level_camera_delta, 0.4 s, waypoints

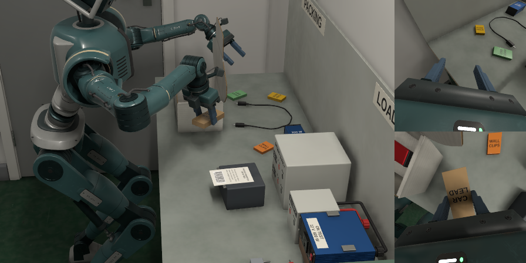R 26 885 1603, 19 95 23, 77 0 -64, 49. L 158 933 2198, 68 55 -48, -65 16 -74, 68. Base. Camera 1013, 0 50 86, 100 0 0

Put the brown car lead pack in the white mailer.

R468464641502450500498 L500500500 B500500500
